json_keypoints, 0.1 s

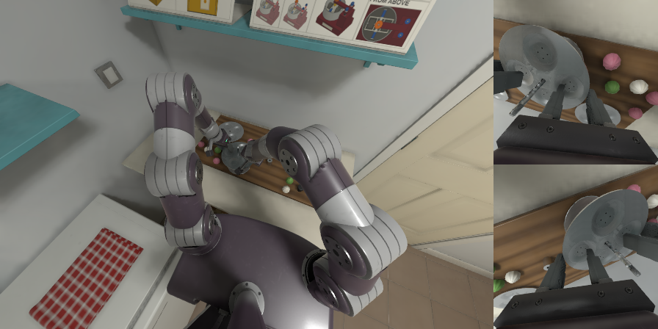R 443 139 120, 43 18 -88, 15 95 27, 41. L 467 271 119, 26 -22 -94, 14 97 -18, 42. Base. Head 18 57. Camera 9 23 768, 51 16 -84, 30 -95 0
{"right": {"points": [390.9, 117.4, 225.7, 438.0, 110.2, 111.4, 447.5, 168.2, 128.0]}, "left": {"points": [435.4, 296.9, 231.8, 471.1, 300.9, 113.2, 462.2, 241.0, 124.5]}, "base": [0.0, 0.0, 0.000], "head": [0.307, 1.000]}

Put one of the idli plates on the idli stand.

{"right": {"points": [392.9, 119.4, 197.0, 440.5, 116.4, 83.0, 448.3, 172.4, 100.1]}, "left": {"points": [432.7, 294.5, 200.8, 467.9, 296.7, 82.3, 460.0, 238.6, 93.9]}, "base": [0.1, 0.0, 0.000]}
